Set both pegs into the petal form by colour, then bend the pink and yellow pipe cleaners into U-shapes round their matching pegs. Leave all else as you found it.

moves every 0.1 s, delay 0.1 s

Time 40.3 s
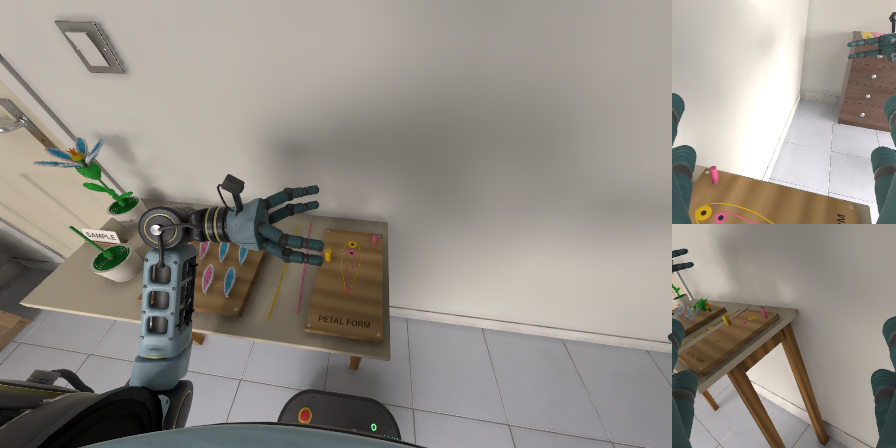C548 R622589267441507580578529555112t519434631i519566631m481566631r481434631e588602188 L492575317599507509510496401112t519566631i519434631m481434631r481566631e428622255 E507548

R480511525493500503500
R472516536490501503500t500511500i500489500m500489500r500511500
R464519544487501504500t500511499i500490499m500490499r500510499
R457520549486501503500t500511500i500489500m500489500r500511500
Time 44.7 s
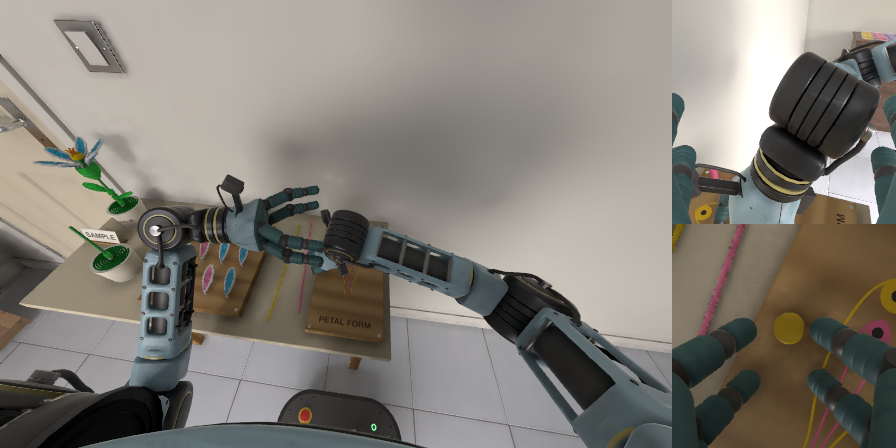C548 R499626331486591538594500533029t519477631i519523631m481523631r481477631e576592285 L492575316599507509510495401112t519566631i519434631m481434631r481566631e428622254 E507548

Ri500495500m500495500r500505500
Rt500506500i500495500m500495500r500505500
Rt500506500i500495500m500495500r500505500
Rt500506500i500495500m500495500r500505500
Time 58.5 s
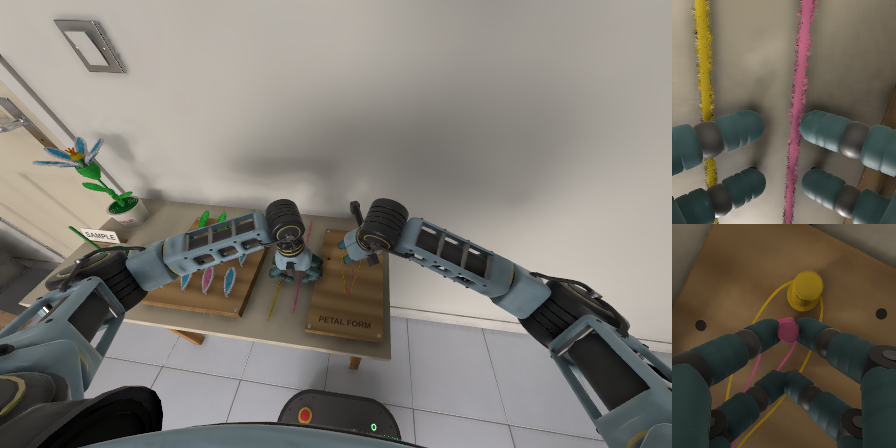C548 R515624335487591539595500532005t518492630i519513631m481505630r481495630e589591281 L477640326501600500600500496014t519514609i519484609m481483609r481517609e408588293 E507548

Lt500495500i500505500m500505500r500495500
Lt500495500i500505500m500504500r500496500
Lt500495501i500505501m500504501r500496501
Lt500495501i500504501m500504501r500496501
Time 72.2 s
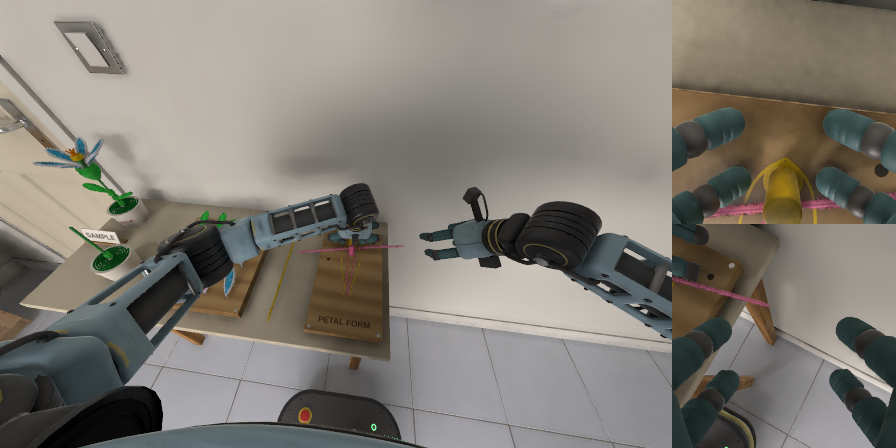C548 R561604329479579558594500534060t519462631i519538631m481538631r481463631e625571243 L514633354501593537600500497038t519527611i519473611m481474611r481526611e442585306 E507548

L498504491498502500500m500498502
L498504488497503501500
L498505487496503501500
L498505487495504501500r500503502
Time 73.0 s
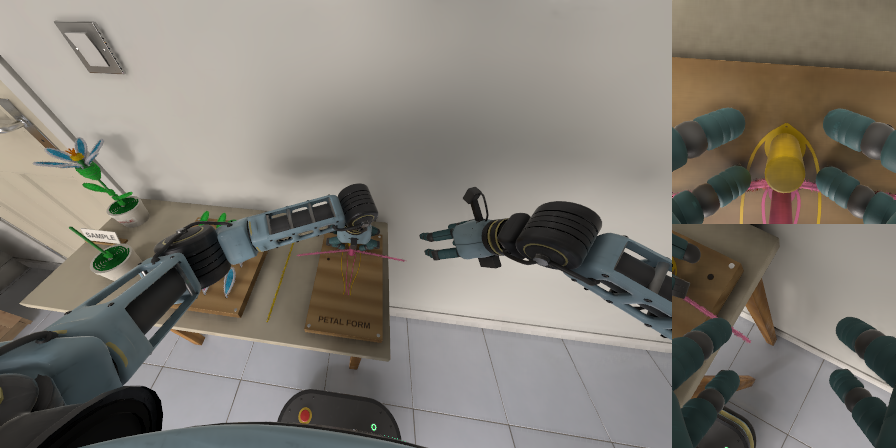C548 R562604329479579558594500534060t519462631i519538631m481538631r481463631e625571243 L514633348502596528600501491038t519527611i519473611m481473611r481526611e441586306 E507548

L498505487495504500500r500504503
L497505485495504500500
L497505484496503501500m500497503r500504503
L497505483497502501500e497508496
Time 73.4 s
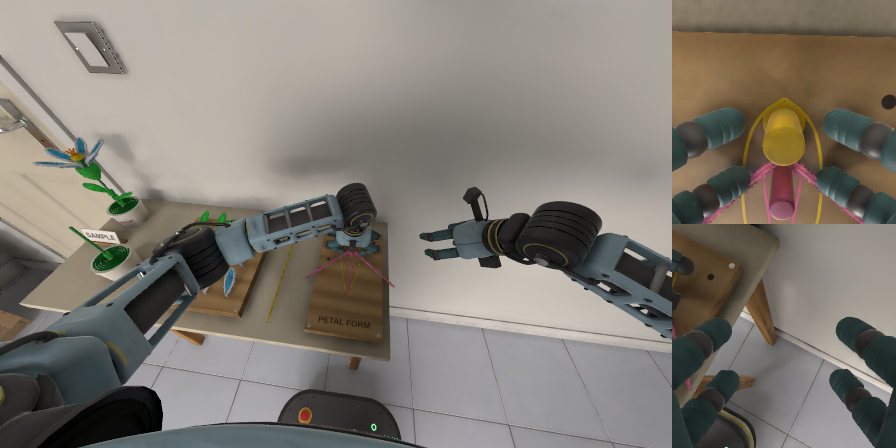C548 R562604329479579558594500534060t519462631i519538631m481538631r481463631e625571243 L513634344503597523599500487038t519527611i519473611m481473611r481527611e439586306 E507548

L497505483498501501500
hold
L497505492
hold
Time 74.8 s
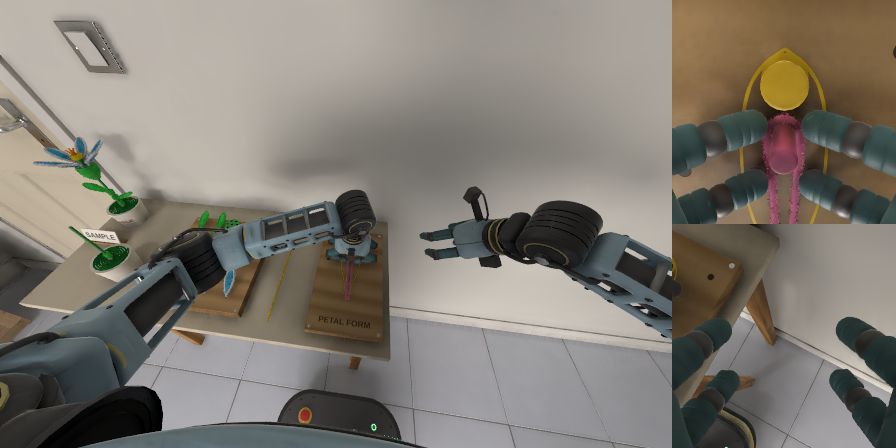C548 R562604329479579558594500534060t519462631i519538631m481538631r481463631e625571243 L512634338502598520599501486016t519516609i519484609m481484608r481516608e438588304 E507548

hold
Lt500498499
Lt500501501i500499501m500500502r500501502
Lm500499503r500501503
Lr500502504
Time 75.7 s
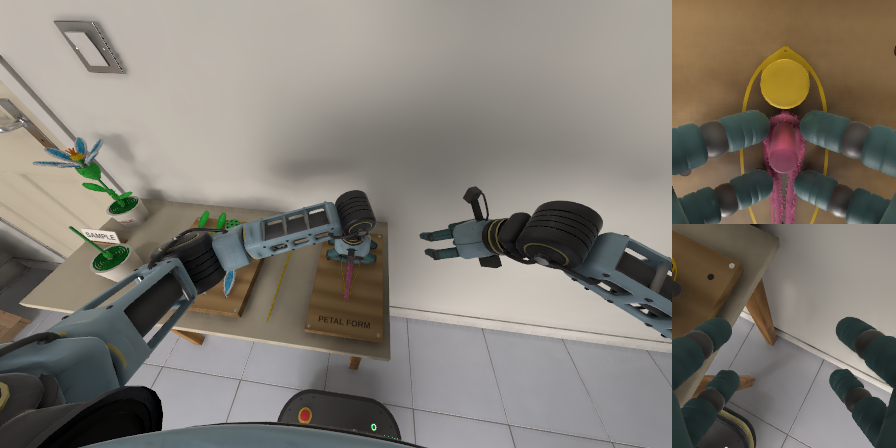C548 R562604329479579558594500534060t519462631i519538631m481538631r481463631e625571243 L512634338502598520599501486021t519519609i519482609m481483608r481517608e438588305 E507548

Lt500502500i500497500m500489503r500511503
Lm500491503r500509503
hold
L499499499r500506503
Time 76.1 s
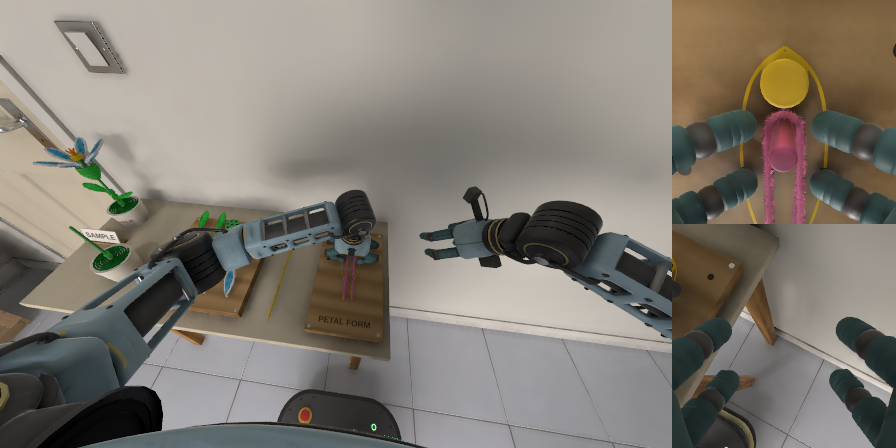C548 R562604329479579558594500534060t519462631i519538631m481538631r481463631e625571243 L512634338502598520599501486026t519521609i519479609m481477609r481523608e438588305 E507548

L499493499
L499481499m500497503r500503504
L499466499m500500502
L488461495498500500500m500504499r500496499
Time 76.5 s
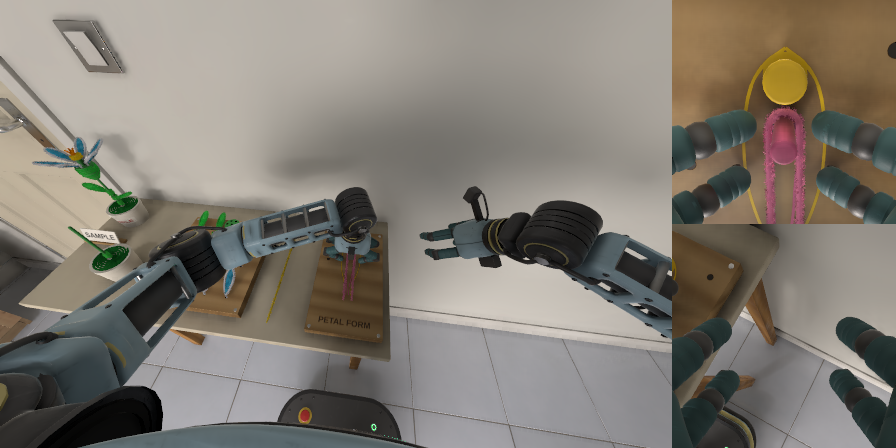C549 R562604329479579558594500534060t519462631i519538631m481538631r481463631e625571243 L512630338502598521599501486026t519521609i519479609m481473611r481527612e438587305 E507548

L469469488493500501500m500505498r500494498
L450483481489501502500m500505498r500495497e458490497
L437495476486501502500r500497498e446492491
L431504473486501502500
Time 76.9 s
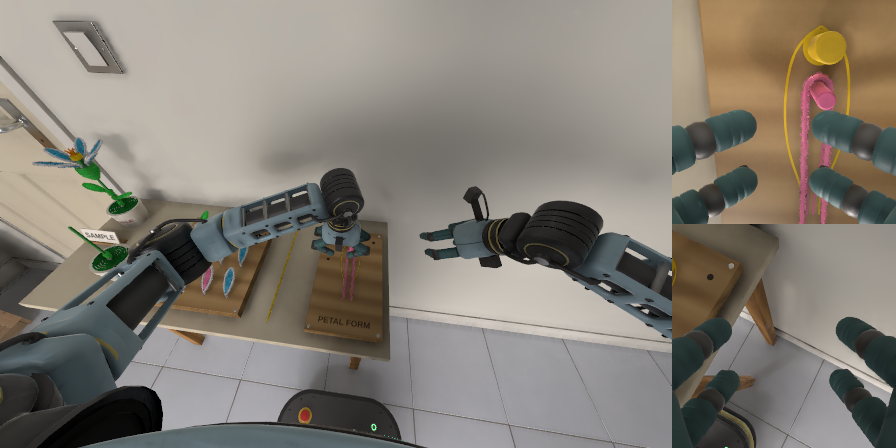C548 R561604329479579558594500534060t519462631i519538631m481538631r481463631e625571243 L500622333501599512599500485026t519521609i519479609m481478610r481522610e428583305 E507548

L429509472487500502500
L430513473490500502500
L432516474
L441516477
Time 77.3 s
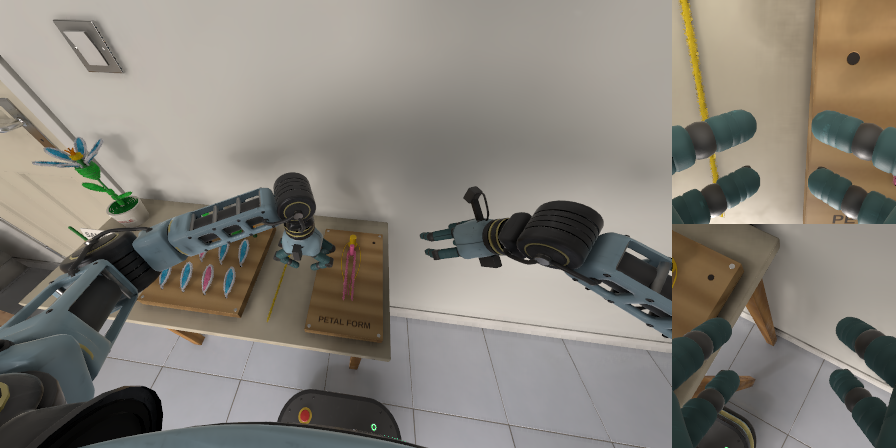C548 R562604329479579558594500534060t519462631i519538631m481538631r481463631e626571243 L479626325500600501599500485026t519521609i519479609m481479610r481522609e408582297 E507548

L453514481
L468510486
hold
hold
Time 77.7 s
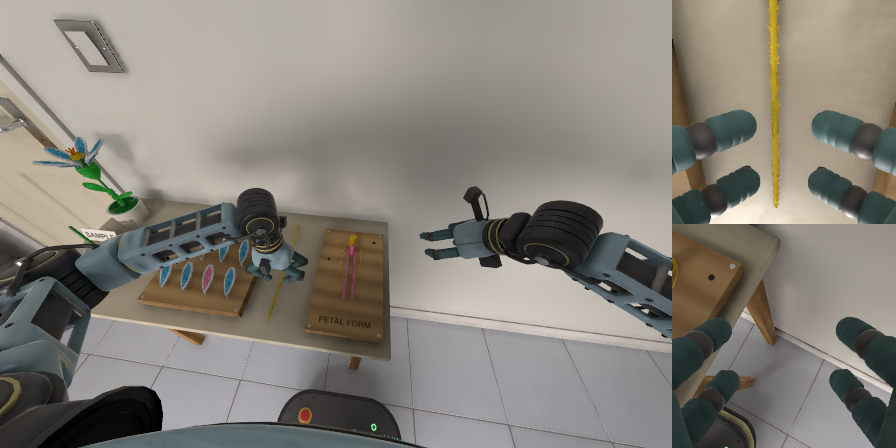C548 R562604329479579558594500534060t519462631i519538631m481538631r481463631e626571243 L467629320500600500599500485026t519521609i519479609m481479610r481522609e397580289 E507548

hold
L499500499
hold
L499501499
L500508499
L500516500500500499500
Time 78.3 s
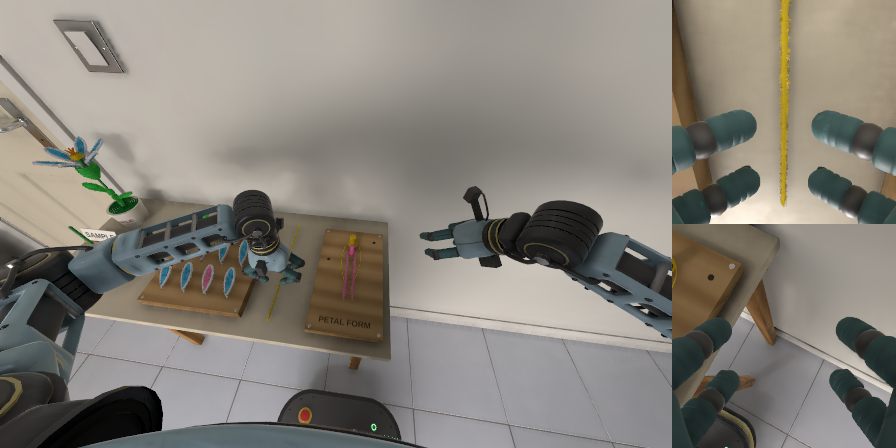C548 R562604329479579558594500534060t519462631i519538631m481538631r481463631e626571243 L466630320499600500599501485026t519521609i519479609m481479610r481522609e397580288 E507548

L500523500
L500526499
L500524499
L500519499
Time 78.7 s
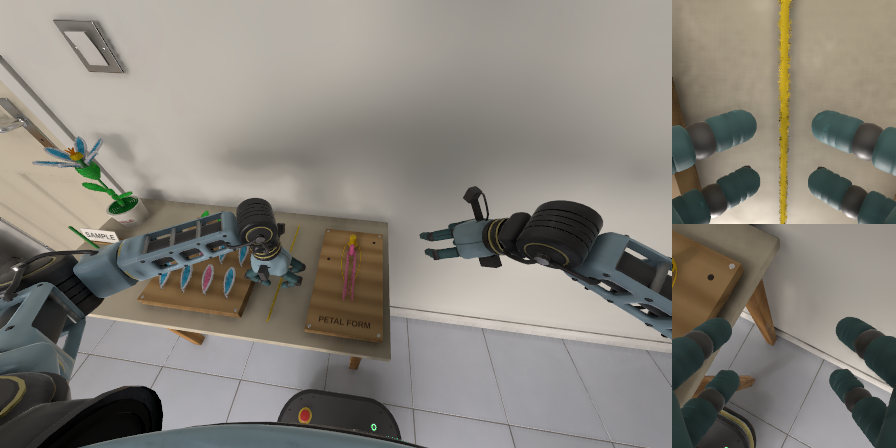C548 R562604329479579558594500534060t519462631i519538631m481538631r481463631e626571243 L466637320500600499599500485026t519521609i519479609m481479610r481522609e397583287 E507548

L500512499
hold
hold
R500500500
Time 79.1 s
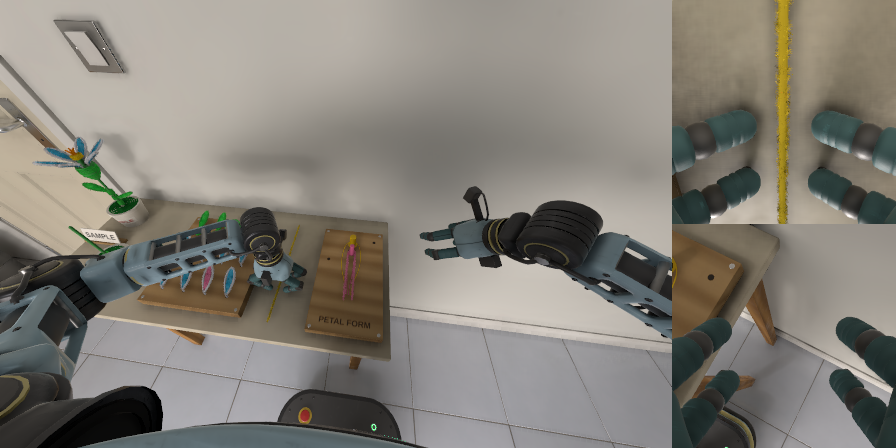C548 R562604329479579558594500534060t519462631i519538631m481538631r481463631e626571243 L466640320500600500599500485026t519521609i519479609m481479609r481521609e397584287 E507548

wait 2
Lt500495500i500505500m500505500r500495500
hold
Lt500495500
Lt500495501i500504501m500504501r500496501
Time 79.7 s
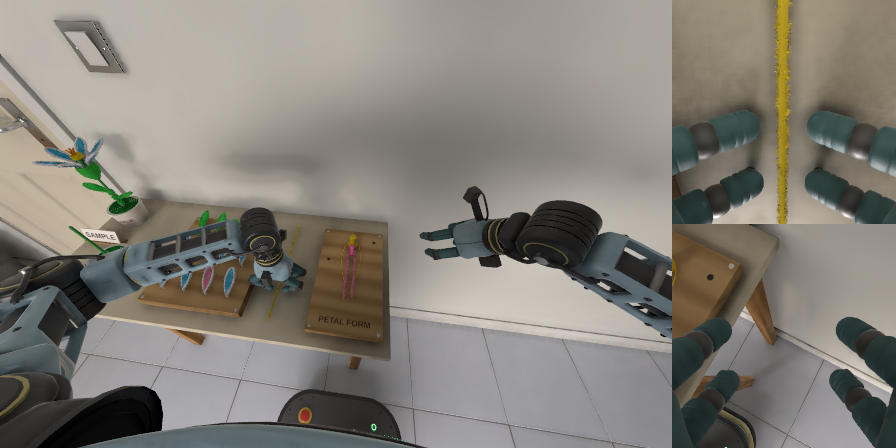C548 R562604329479579558594500534060t519462631i519538631m481538631r481463631e626571243 L466640320500600500599500485018t519517609i519482608m481483608r481518609e397584287 E507548

Lt500496501i500504501m500504501r500496501
Lt500496501i500504501m500504501r500496501
Lt500495500i500505500m500505500r500495500
Lt500495500i500505500m500505500r500495500
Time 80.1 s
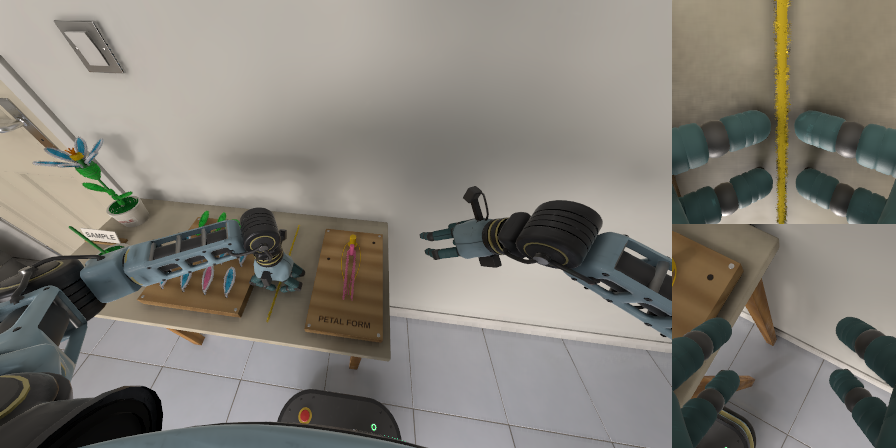C548 R562604329479579558594500534060t519462631i519538631m481538631r481463631e626571243 L466640320500600500599500485009t519512609i519487609m481487609r481513609e397584287 E507548

Lt500495500i500505500m500505500r500495500
Lt500496501i500504501m500504501r500496501
Lt500496501i500504501m500504501r500496501
Lt500499500i500501500m500505500r500495500
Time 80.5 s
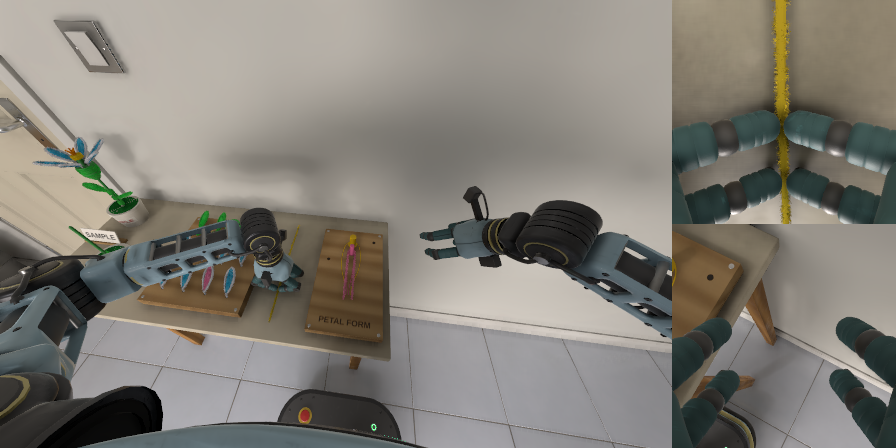C548 R562604329479579558594500534060t519462631i519538631m481538631r481463631e626571243 L466640320500600500599500485001t519507609i519490609m481491609r481509609e397584287 E507548

Lt500500499i500500499m500506499r500494499
Lt500498498i500503498m500502498r500498498
Lt500496497i500505496m500504496r500496496
Lm500505496r500495496
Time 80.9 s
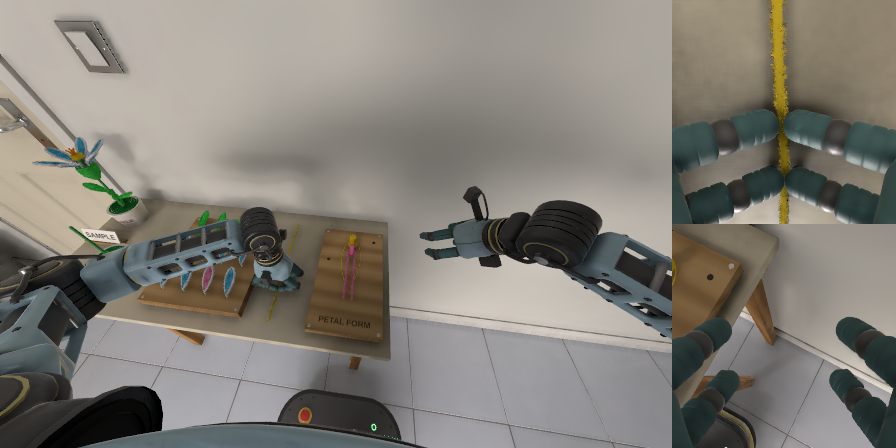C548 R562604329479579558594500534060t519462631i519538631m481538631r481463631e626571243 L466640320500600500599500485001t519507610i519490609m481492610r481509610e397584287 E507548

L499499499t500496498i500505497
L499494499
L499488500502500500500
L499481500505500499500
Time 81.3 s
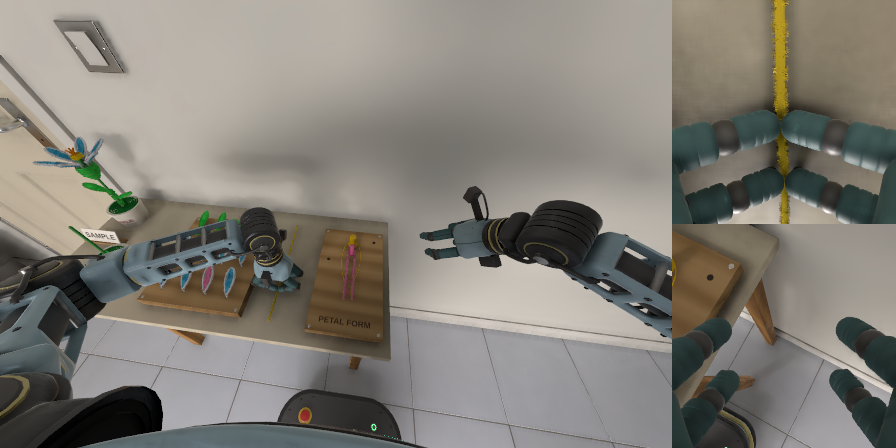C548 R562604329479579558594500534060t519462631i519538631m481538631r481463631e626571243 L466640320500600500599500485000t519506609i519490609m481492609r481509609e397583287 E507548

L500474500510500499500
L501468500514501498500
L503466503515505497500
L508469506513511497500
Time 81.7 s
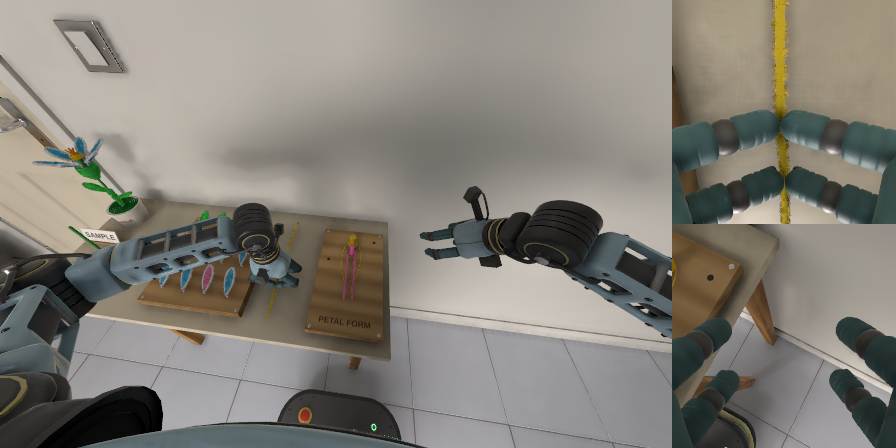C548 R562604329479579558594500534060t519462631i519538631m481538631r481463631e626571243 L466632321502599511599500485000t519506609i519490609m481492609r481509609e394580286 E507548

L512477510509517498500
L516485512505521499500
L517491514503523499500
L518494513501524499500
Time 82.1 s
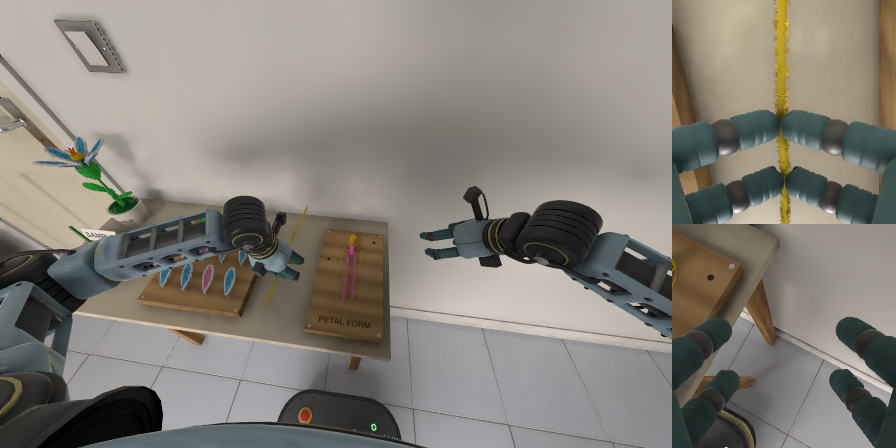C548 R562604329479579558594500534060t519462631i519538631m481538631r481463631e626571243 L470624324507598519594500467000t519506609i519490609m481492609r481508609e395578288 E507548

L518494513501525499500
L517495513501525499500
L517495513501525499500
L518495513501524500500
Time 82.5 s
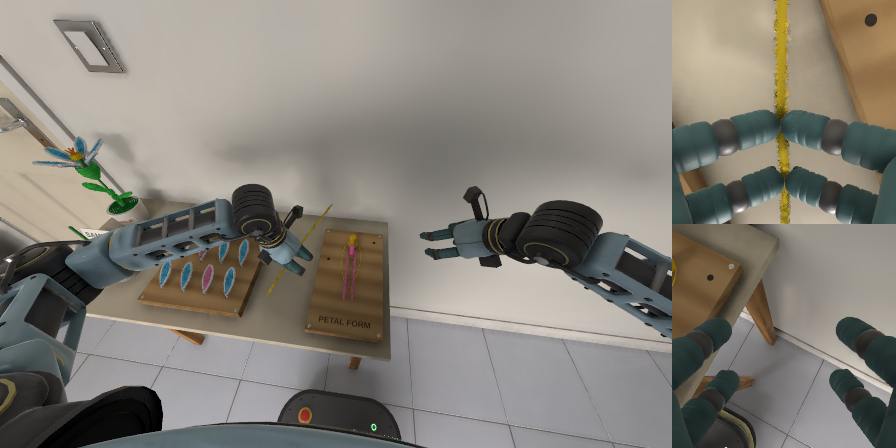C548 R562604329479579558594500534060t519462631i519538631m481538631r481463631e626571243 L476623329513598518582500443000t519506609i519490609m481492609r481509609e399579291 E507548

L519496514501524500500
L520497516500525500500
L521498517500525500500
L523499519500525501500
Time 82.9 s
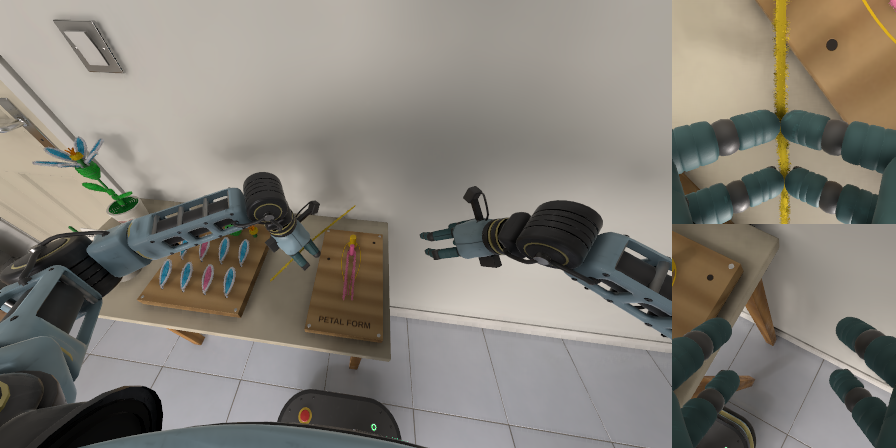C548 R562604329479579558594500534060t519462631i519538631m481538631r481463631e626571243 L482622333517598513564500423000t519506609i519490609m481492609r481508609e404579296 E507548

L525500521500524502500
L526501523500524502500
L526502523500524502500
L526502524500525502500
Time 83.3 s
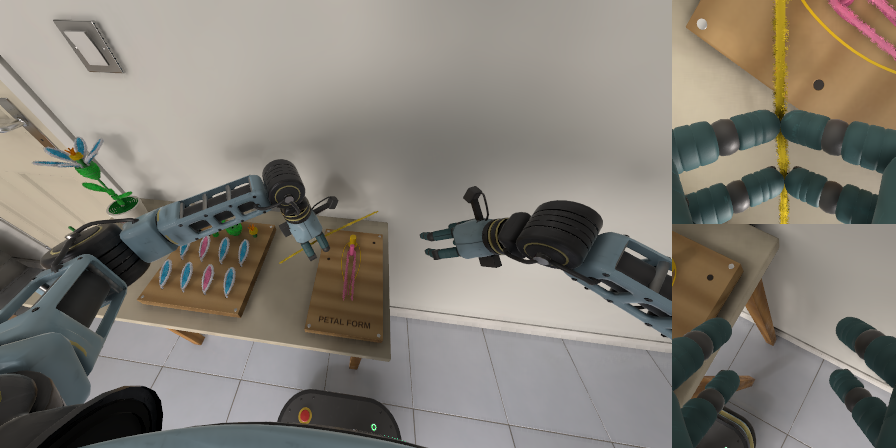C548 R562604329479579558594500534060t519462631i519538631m481538631r481463631e626571243 L490622340518598508541500409000t519506609i519490609m481492609r481508609e414578302 E507548

L526502523500524502500
L525502522500523502500
L521501519500520502500
L516501515500516501500
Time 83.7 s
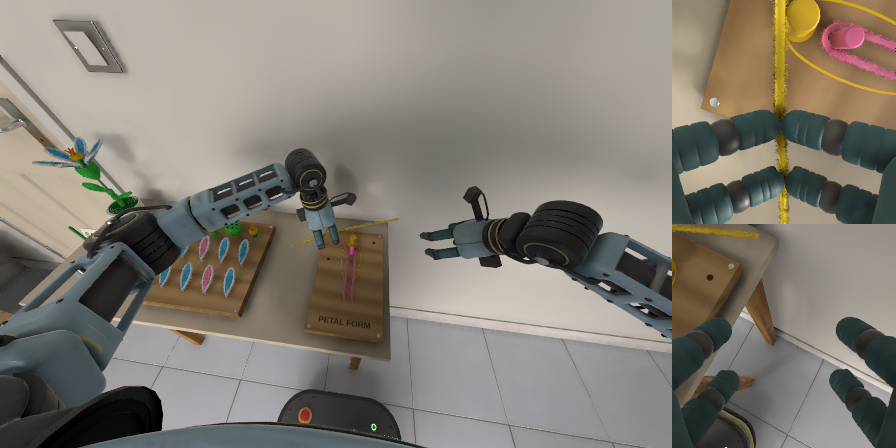C548 R562604329479579558594500534060t519462631i519538631m481538631r481463631e626571243 L498623347517599502515500401000t519506609i519490609m481492609r481508609e425577307 E507548

L510500510500510501500
hold
hold
hold
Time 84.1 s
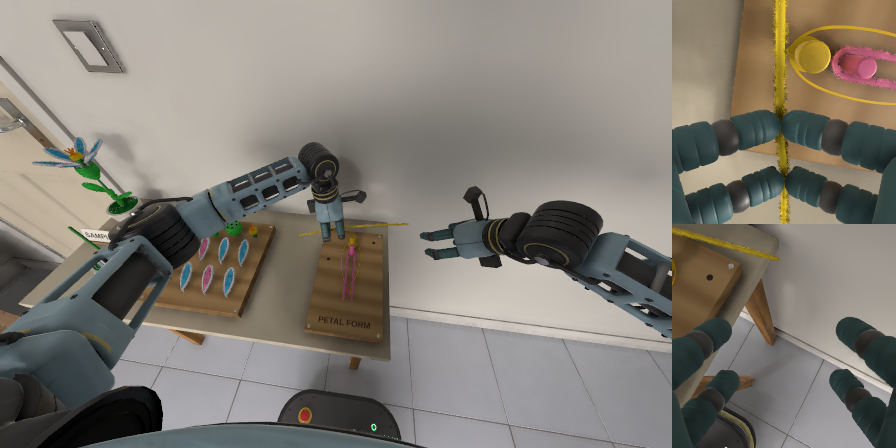C548 R562604329479579558594500534060t519462631i519538631m481538631r481463631e625571243 L502623351515599500504499400000t519506609i519490609m481492609r481508609e430576308 E507548

hold
L499503499500500502500
L499506500500501504500
L499512500501501507500
L500515500501501509500
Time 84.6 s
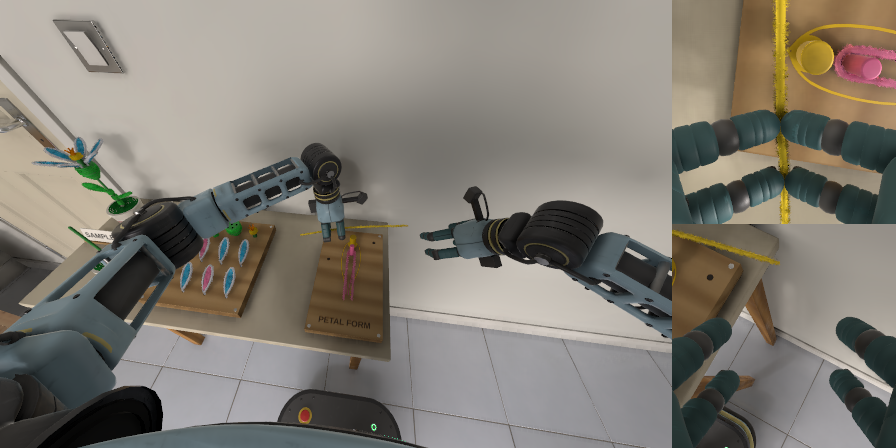C548 R562604329479579558594500534060t519462631i519538631m481538631r481463631e626571243 L502625351512599500503500400000t519506609i519490609m481492609r481508609e431576309 E507548

L499520499501500510500
L499522499500500509500
L499521499500500507500
R499499499 L499518499
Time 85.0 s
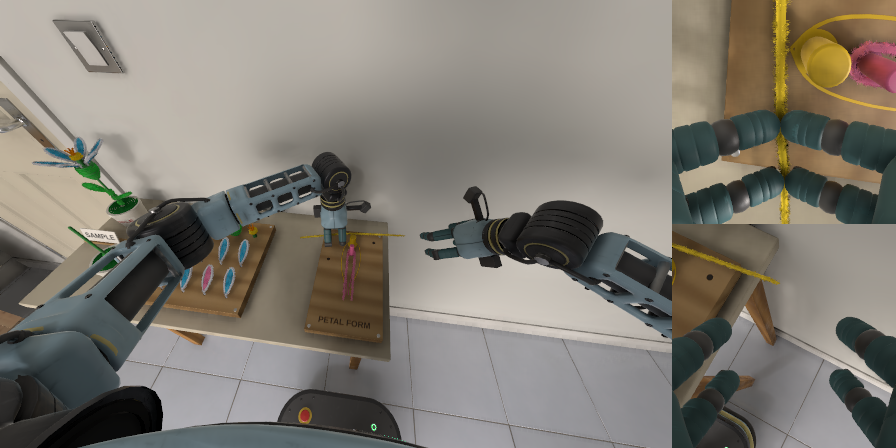C548 R562604329479579558594500534060t519462631i519538631m481538631r481463631e625571243 L502632351502600500503500400000t519506609i519490609m481492609r481508609e436577309 E507548

hold
hold
hold
L499500499
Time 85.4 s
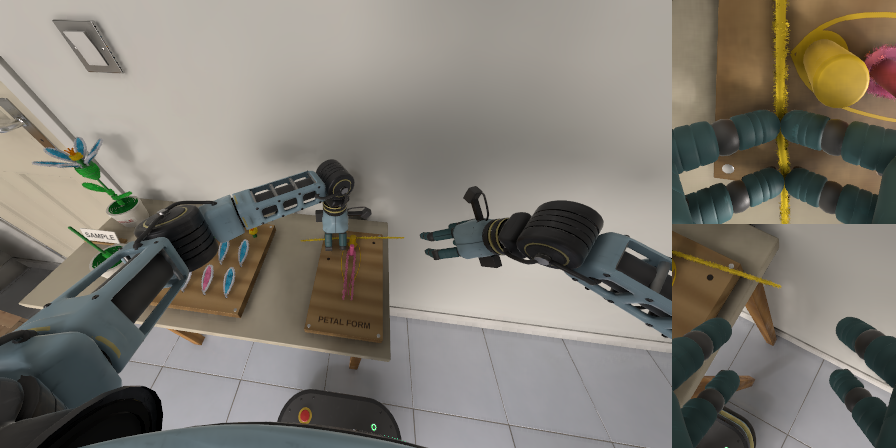C548 R562604329479579558594500534060t519462631i519538631m481538631r481463631e625571243 L501634351500600500503500400000t519506609i519490609m481492609r481508609e437577309 E507548

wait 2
L499500499t500499499i500504498m500503498r500497498
L499501499t500508501i500495501m500494501r500506501
Lt500516502i500486502m500484502r500515502
Lt500519502i500483502m500481502r500518502
Lt500515501
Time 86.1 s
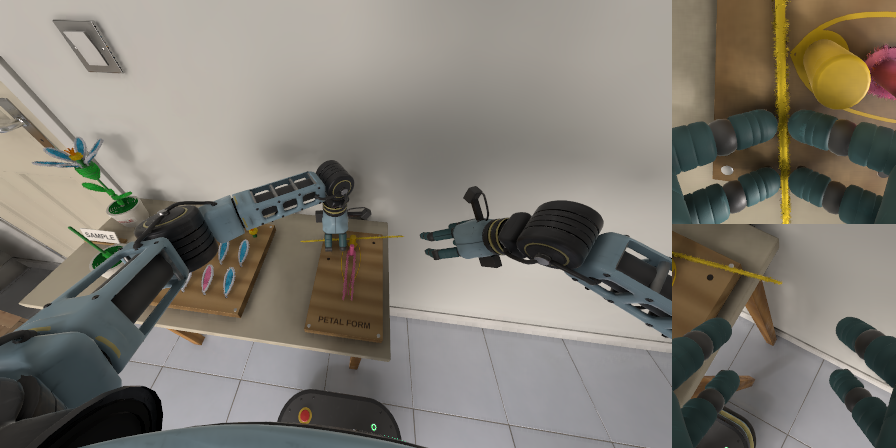C548 R562604329479579558594500534060t519462631i519538631m481538631r481463631e625571243 L501635351500600500503500400017t519516611i519483611m481484611r481516611e437578309 E507548

L500499499t500510501m500491501r500510501
L500493499500499500500t500506500m500494500r500507500
L500486500500497499500t500504500
L501481501501492497500t500501500m500499500r500502500
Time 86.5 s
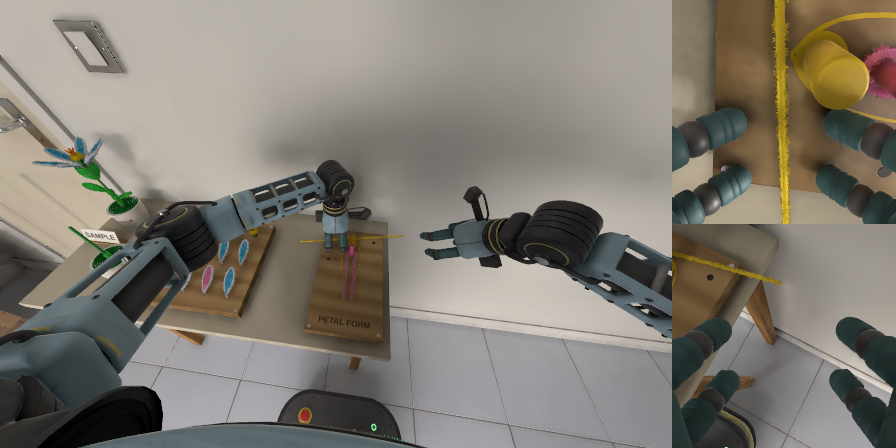C548 R562604329479579558594500534060t519462631i519538631m481538631r481463631e625571243 L502634351500600500503500400038t519527612i519473612m481473612r481527611e437577309 E507548

L501479503501486494500r500501500
L502479503502481492500t500501500r500501500
L502479504502478491500t500500501r500500501
L504481504502477491500t500499500r500500501
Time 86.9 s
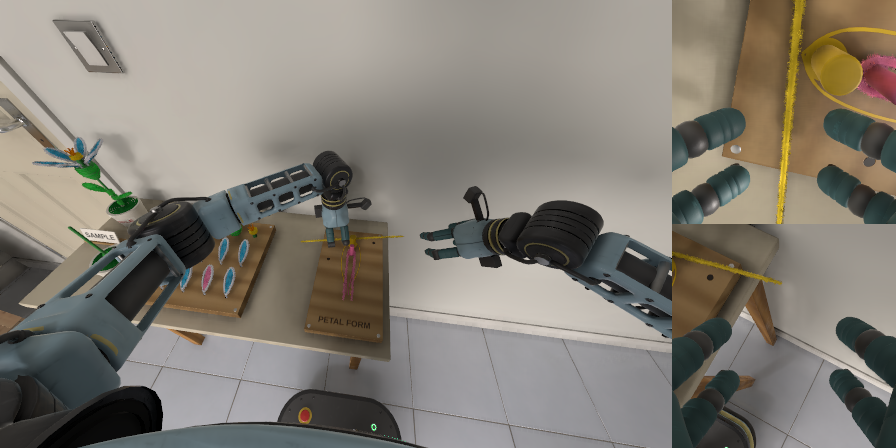C548 R562604329479579558594500534060t519462631i519538631m481538631r481463631e625571243 L502628352506600502518501402038t519527612i519473612m481473612r481527611e434576309 E507548

L505483505503477492500t500499500m500500501r500500501
L507488506503477493500t500500499m500500501r500500499
L509493507504476494500m500501500r500500499
L511496507505476495500m500500499
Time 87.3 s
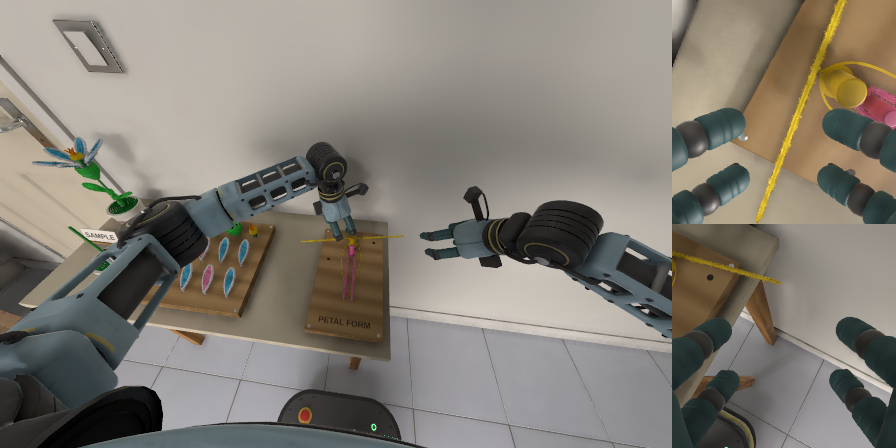C548 R562604329479579558594500534060t519462631i519538631m481538631r481463631e626571243 L504623354513599508543501410038t519527611i519473612m481473612r481527612e433576309 E507548

L512498507505476495500
L512498507506476496500
L511498506505476496500
L511498506505476496500e509505499
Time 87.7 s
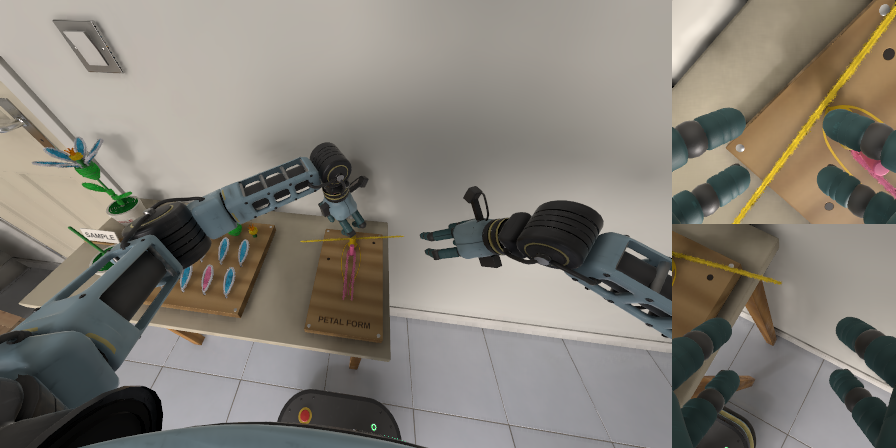C548 R562604329479579558594500534060t519462631i519538631m481538631r481463631e625571243 L508622357515597517565503424038t519527611i519473612m481473611r481527611e435576309 E507548

L511498506505476495500e510506499
L510498506506476495500e511506499
L510499506506476495500
L510499505506476496500
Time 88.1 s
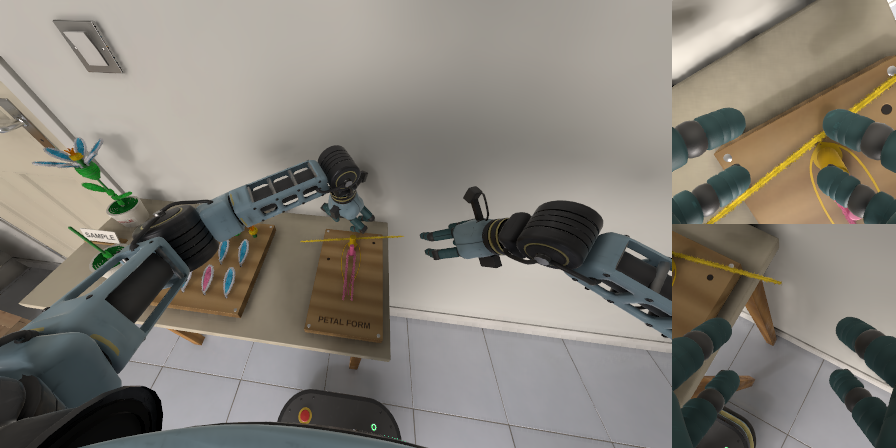C548 R562604329479579558594500534060t519462631i519538631m481538631r481463631e625571243 L512622359514596526583503444038t519527611i519473612m481473611r481527611e438578309 E507548

L510499505505476496500
L509501504505476496500
L506505504504477497500
L503514502503478498500
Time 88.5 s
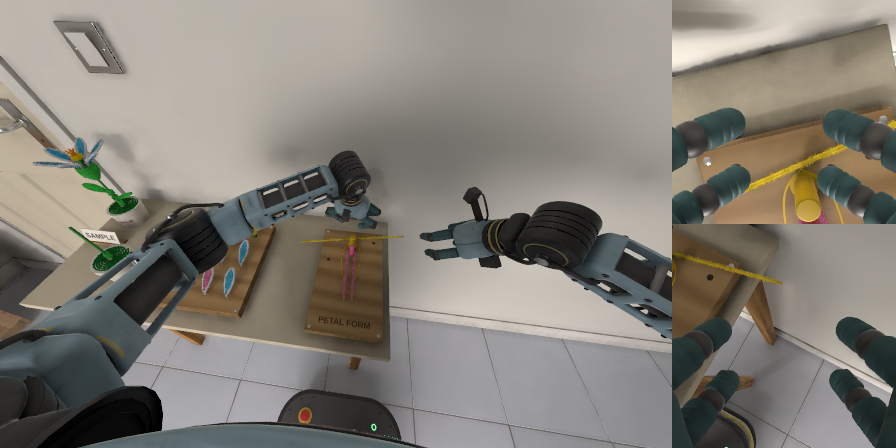C548 R562604329479579558594500534060t519462631i519538631m481538631r481463631e625571243 L515622361510593534595501468038t519527611i519473612m481473611r481527611e442579309 E507548

L499521501502479499500
L498524500501482499500
L497523500501486500500
L497520499501491500500
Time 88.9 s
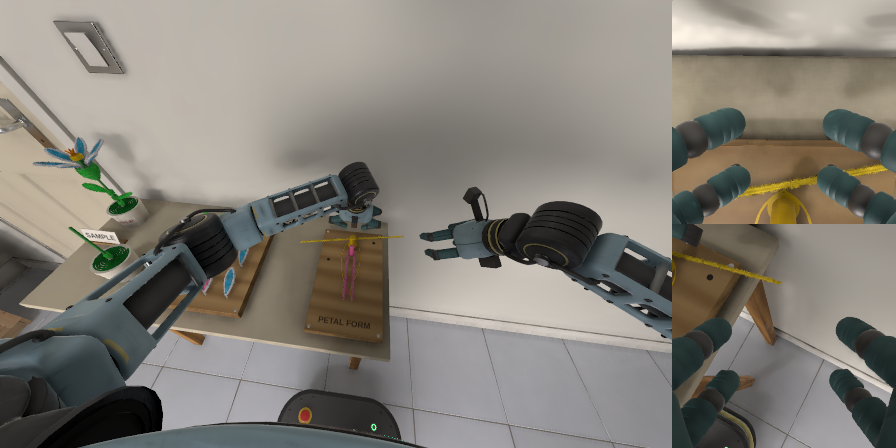C548 R562604329479579558594500534060t519462631i519538631m481538631r481463631e625571243 L515628362503593537600500490038t519527611i519473612m481473611r481527611e445582307 E507548

L498517498
L498511499
hold
Lr500501501
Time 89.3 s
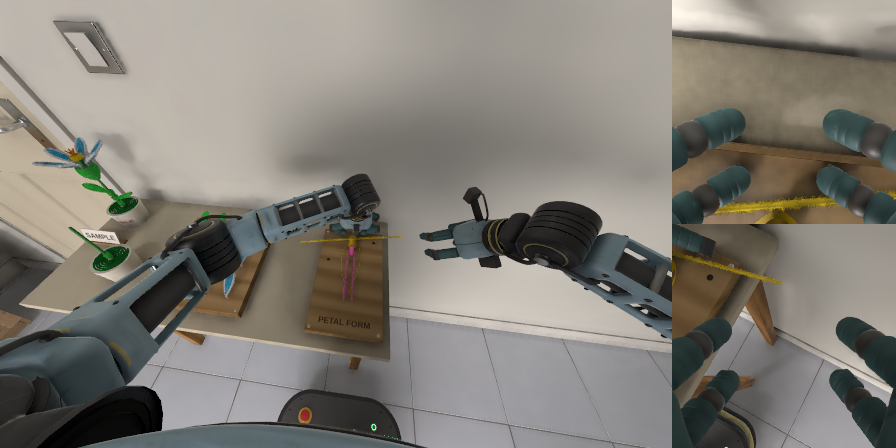C548 R562604329479579558594500534060t519462631i519538631m481538631r481463631e625571243 L515633362501592538600500496038t519527611i519473612m481473611r481526611e446584307 E507548

Lm500499501
hold
Lr500502502
L499503497499501500500
L498503493m500498502
L498504489497502500500
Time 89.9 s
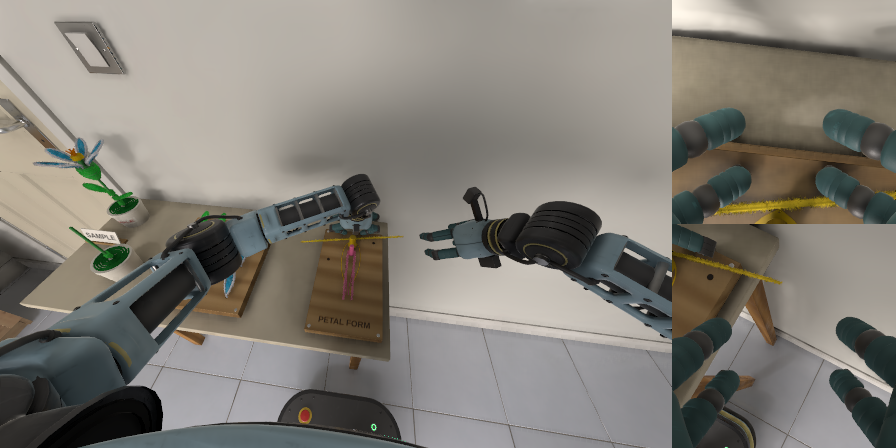C548 R562604329479579558594500534060t519462631i519538631m481538631r481463631e625571243 L515633362501593538600500496038t519527611i519473612m481474611r481526611e446584307 E507548

L498504486496503501500r500503502
L498504486495504501500
L498504486495504501500r500503502
L498505486494504500500m500498502r500503503
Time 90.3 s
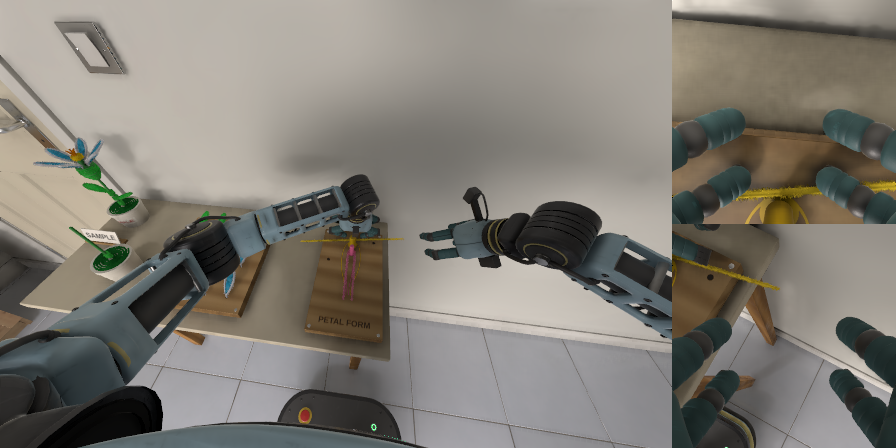C548 R562604329479579558594500534060t519462631i519538631m481538631r481463631e625571243 L515633358502594534600501493038t519527611i519473612m481473611r481526611e445584307 E507548

L498505486494504500500m500497502
L498505486494504500500
L498505486494504501500r500503503
L497505484495504501500
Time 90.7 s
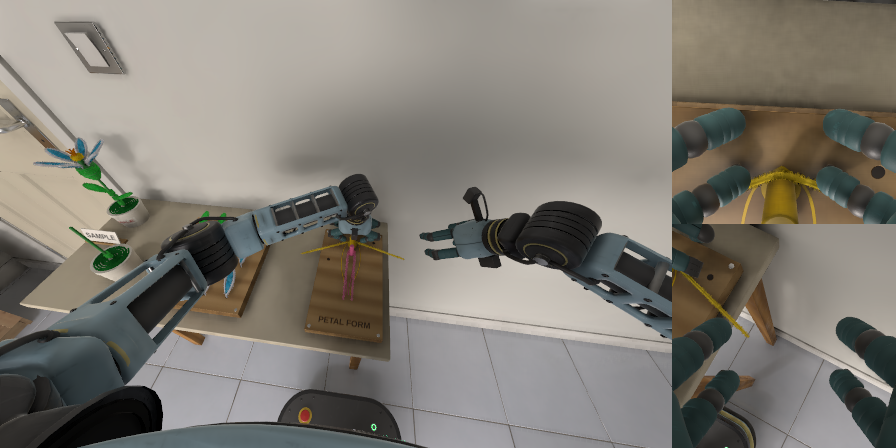C548 R562604329479579558594500534060t519462631i519538631m481538631r481463631e625571243 L515633354503596527599500489038t519527611i519473612m481473611r481527611e444584307 E507548

L497505480496503501500
L496505477497502501500m500497502r500504503
L496505474497501501500e492510495
L494505475498502501500
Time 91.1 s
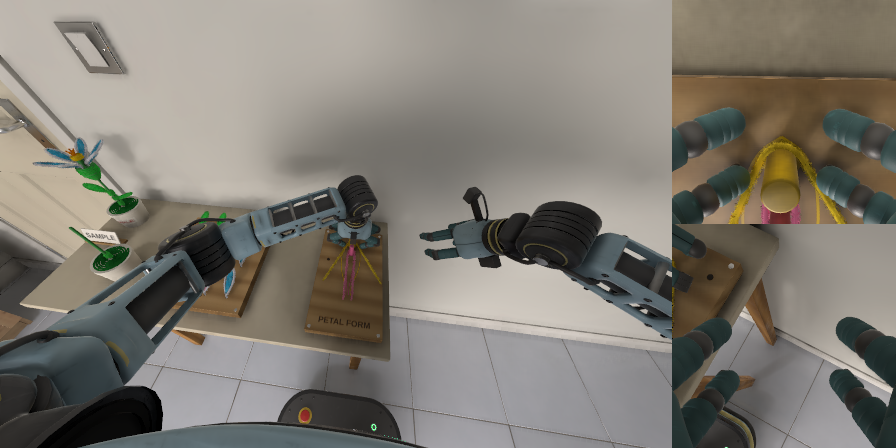C548 R562604329479579558594500534060t519462631i519538631m481538631r481463631e625571243 L514634349503597523599500487038t519527611i519473612m481473611r481527611e442585306 E507548

L492505479499504500500
L490504485500506500500
L489504490500508500500
L488505493500508501500
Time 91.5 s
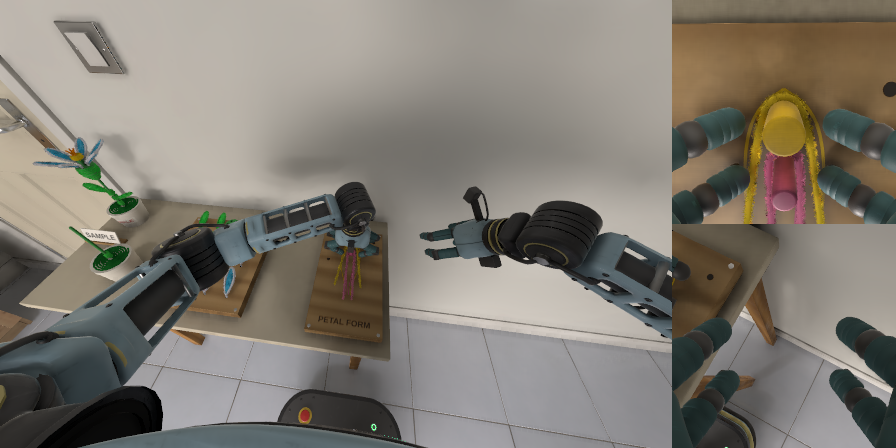C548 R562604329479579558594500534060t519462631i519538631m481538631r481463631e625571243 L512633343504598521598500483038t519527611i519473612m481473612r481528612e438587305 E507548

L488505495500508501500
L490505496500506501500m500498502
Lr500502502
L496505498500501501500
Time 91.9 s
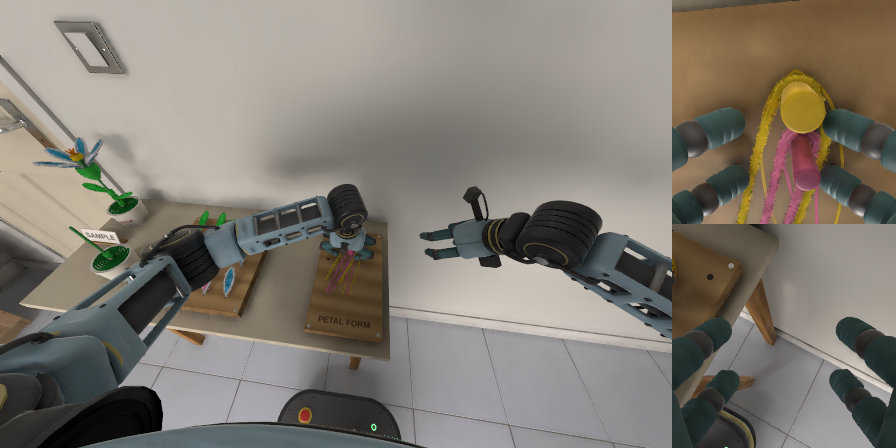C548 R562604329479579558594500534060t519462631i519538631m481538631r481463631e625571243 L510633341506598520597500475038t519527611i519473612m481473612r481528612e434587305 E507548

L500505498501498501500
L504505497501495501500r500502501
L507505496501493500500r500502501
L509505495501492500500
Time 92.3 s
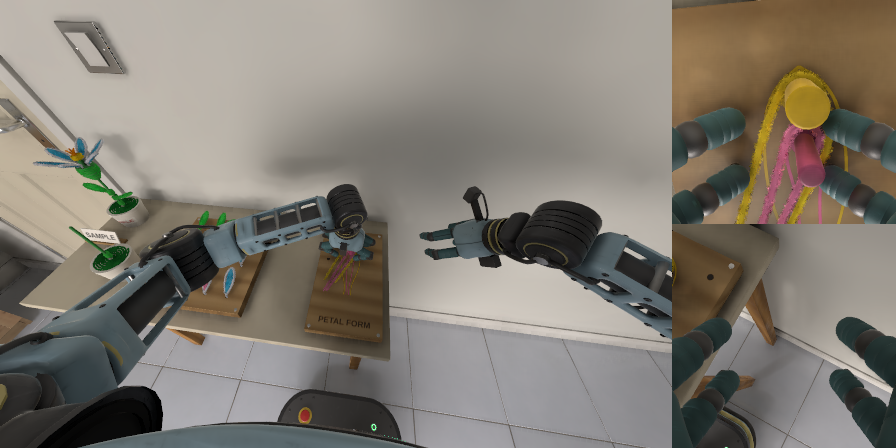C548 R562604329479579558594500534060t519462631i519538631m481538631r481463631e626571243 L510633341504598520598500478038t519527611i519473612m481472612r481527612e436587305 E507548

L511505495500491500500m500498501
L511505495500490500500
L511504495501490500500
L510504496501491500500m500498501
